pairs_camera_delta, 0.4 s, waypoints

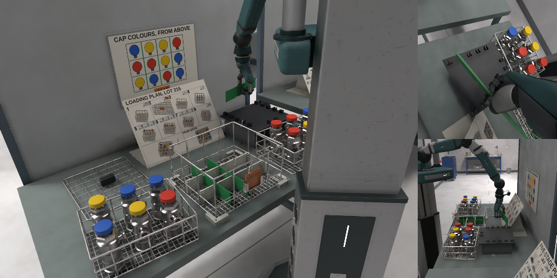R 134 -235 1424, -46 57 68, 70 70 -12, 0, tips 20 60 115, 23 70 97, 5 71 103. Base. Camera 1443, -6 -88 -46

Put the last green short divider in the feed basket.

position x=-12 y=+68 z=-127 rotation rx=-1.8 ry=-21.7 rz=-11.6 thumb thumb_x=+2 thumb_y=+11 thumb_z=-9 index index_x=+0 index_y=-2 index_z=+1 middle middle_x=+0 middle_y=-1 middle_z=+0 | base forward=+0 left=+0 turn_left=+0.0
